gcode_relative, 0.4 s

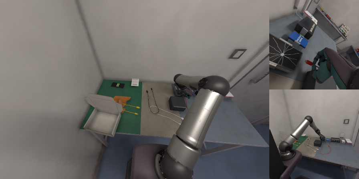R 591 -253 64, -7 -2 -100, -11 -99 2, 0, tips 17 37 106, 20 52 108, 6 43 71, -10 40 64, -22 39 58. Base. Camera 23 160 729, 68 7 -73, 10 -100 0

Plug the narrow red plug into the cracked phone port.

G91 G1 X2.3 Y0.4 Z-18.1 A0.0 B0.0 C0.0 S0.4
